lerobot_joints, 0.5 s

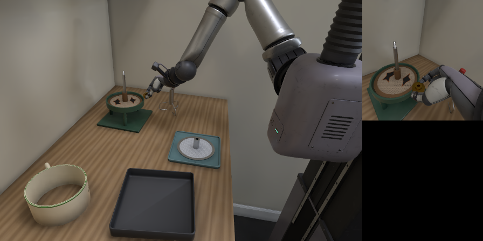R joints 149 30 -3 128 39 47 15, 499 -300 984, 60 16 -78, 24 -97 -1, 14, tips 13 21 105, 13 58 105, 6 38 53, -8 36 47. Torso joints 798. Base. Camera 326 477 1359, 4 -85 -52, -99 -9 7
{"j1.pos": 149.2, "j2.pos": 30.0, "j3.pos": -3.1, "j4.pos": 127.5, "j5.pos": 38.8, "j6.pos": 47.4, "j7.pos": 15.4, "grip.pos": 18, "thumb_x.pos": 13.3, "thumb_y.pos": 20.9, "thumb_z.pos": 104.6, "index_x.pos": 12.6, "index_y.pos": 57.6, "index_z.pos": 105.1, "middle_x.pos": 5.7, "middle_y.pos": 38.1, "middle_z.pos": 52.9, "ring_x.pos": -8.3, "ring_y.pos": 36.0, "ring_z.pos": 46.9, "t1.pos": 797.9, "forward.pos": 0.0, "left.pos": 0.0, "turn_left.pos": 0.0}

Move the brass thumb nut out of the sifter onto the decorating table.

{"j1.pos": 139.5, "j2.pos": 13.0, "j3.pos": 16.9, "j4.pos": 114.2, "j5.pos": 96.3, "j6.pos": 57.6, "j7.pos": -22.0, "grip.pos": 0, "thumb_x.pos": 14.2, "thumb_y.pos": 31.2, "thumb_z.pos": 102.4, "index_x.pos": 14.2, "index_y.pos": 47.3, "index_z.pos": 103.3, "middle_x.pos": 5.7, "middle_y.pos": 38.1, "middle_z.pos": 52.8, "ring_x.pos": -8.3, "ring_y.pos": 36.0, "ring_z.pos": 46.9, "t1.pos": 797.4, "forward.pos": -0.1, "left.pos": 0.0, "turn_left.pos": 0.0}
